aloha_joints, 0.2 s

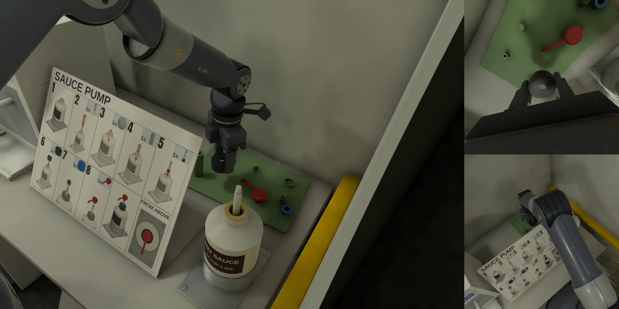R joints 10 68 57 0 55 -159, 638 -99 89, 0 0 -100, -52 -86 0, 51. Torso joints 528. Base. Camera 149 -397 613, 65 37 -66, 54 -84 7
[0.171, 1.184, 0.992, 0.000, 0.966, -2.768, 0.46, 0.528, 0.000, 0.000, 0.000]

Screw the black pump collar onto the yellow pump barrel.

[0.231, 1.068, 1.078, -0.001, 0.996, -2.792, 0.44, 0.528, 0.000, 0.000, 0.000]
